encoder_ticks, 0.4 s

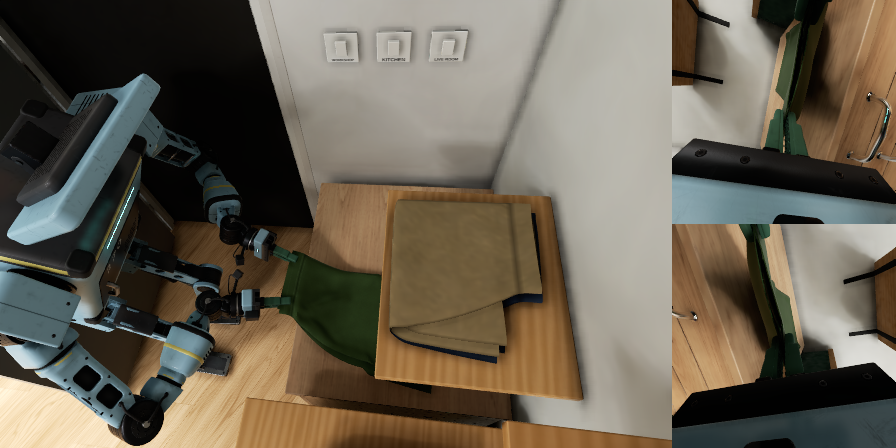R joints 58 30 -80 111 -43 -64 0, 495 -51 724, 94 22 -26, 26 -1 96, 5. L joints 39 30 -55 114 -43 -44 -15, 494 82 726, 92 -29 -25, -26 1 -97, 4. Torso joints 356. Base. Camera 795 -425 1817, -15 50 -86, 99 11 -10
2709,2385,1141,3306,1560,1317,2051,5,2487,2395,1420,3343,1563,1550,1874,4,356,0,0,2048

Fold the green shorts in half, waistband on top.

2601,2364,1231,3283,1537,1381,2004,0,2421,2364,1469,3321,1568,1591,1837,0,398,0,0,2048
